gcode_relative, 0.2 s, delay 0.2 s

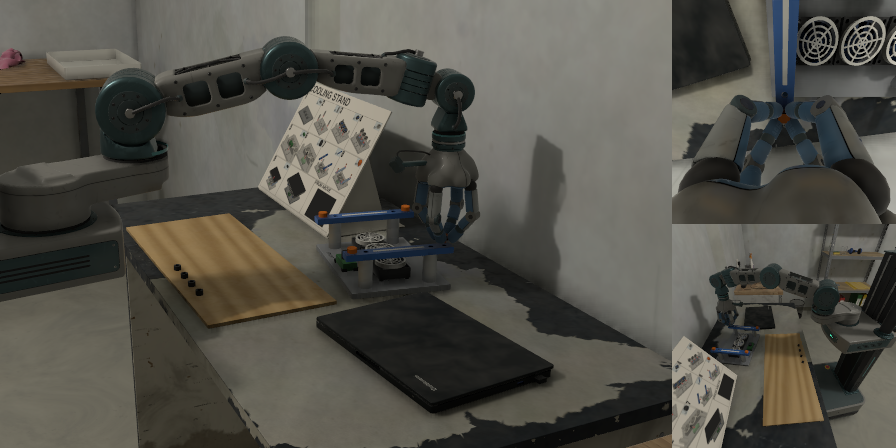R 722 -194 107, 0 0 -100, 89 46 0, 13, tips 0 -16 156, 16 0 157, 0 16 157, -16 0 157. Base. Camera -290 -1392 641, 51 80 -32, 84 -54 1

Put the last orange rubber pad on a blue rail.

G91 G1 X0.0 Y-0.2 Z-4.6 A0.0 B0.0 C0.0 S0.6
M100 (thumb) 0.0 -1.5 0.0
